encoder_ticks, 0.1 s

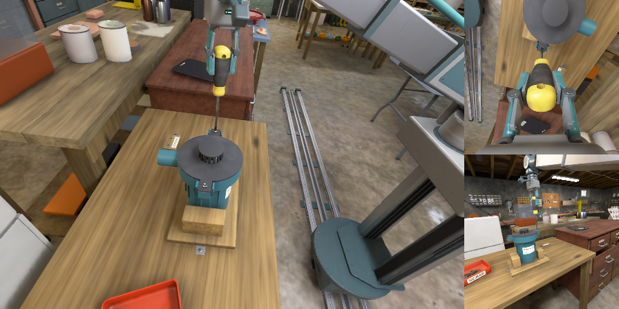R joints -5 109 170 170 0 -109 74, 803 66 404, 0 0 -100, 94 35 0, 34. Torso joints 674. Base. Camera 777 561 607, -4 -73 -69, -99 -5 11
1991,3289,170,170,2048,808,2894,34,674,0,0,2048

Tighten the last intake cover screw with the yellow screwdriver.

1991,3287,169,169,2047,810,3315,0,674,0,0,2048
